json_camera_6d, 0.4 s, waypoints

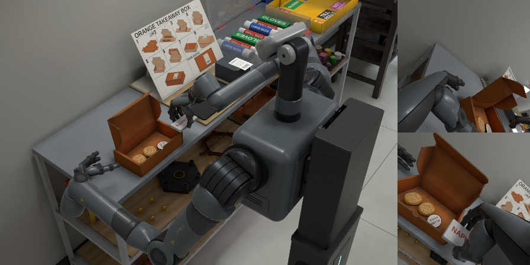R -61 -42 1754, 2 76 65, -78 -39 49, 46, tips 17 15 123, 26 77 124, 6 77 125, -15 77 121. L -317 98 1628, 70 -38 60, 70 22 -68, 96, tips 17 12 122, 29 -105 124, 6 -106 125, -18 -106 121. Base. Camera 2002, -2 -76 -65
{"right": {"position": [-0.061, -0.042, 1.754], "rotation": [-0.621, 0.519, -0.586, -0.783, -0.388, 0.486], "gripper": 0.046, "thumb": [0.017, 0.015, 0.123], "index": [0.026, 0.077, 0.124], "middle": [0.006, 0.077, 0.125], "ring": [-0.015, 0.077, 0.121]}, "left": {"position": [-0.317, 0.098, 1.628], "rotation": [-0.130, -0.896, -0.424, 0.698, 0.221, -0.681], "gripper": 0.096, "thumb": [0.017, 0.012, 0.122], "index": [0.029, -0.105, 0.124], "middle": [0.006, -0.106, 0.125], "ring": [-0.018, -0.106, 0.121]}, "base": [0.000, 0.000, 0.000]}

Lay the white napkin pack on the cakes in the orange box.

{"right": {"position": [-0.176, 0.017, 1.699], "rotation": [-0.620, 0.520, -0.587, -0.784, -0.384, 0.488], "gripper": 0.031, "thumb": [0.017, 0.022, 0.123], "index": [0.026, 0.074, 0.124], "middle": [0.006, 0.075, 0.124], "ring": [-0.015, 0.075, 0.121]}, "left": {"position": [-0.318, 0.099, 1.629], "rotation": [-0.129, -0.896, -0.425, 0.698, 0.223, -0.681], "gripper": 0.096, "thumb": [0.017, 0.012, 0.122], "index": [0.029, -0.105, 0.124], "middle": [0.006, -0.106, 0.125], "ring": [-0.018, -0.106, 0.121]}, "base": [0.000, 0.000, 0.000]}
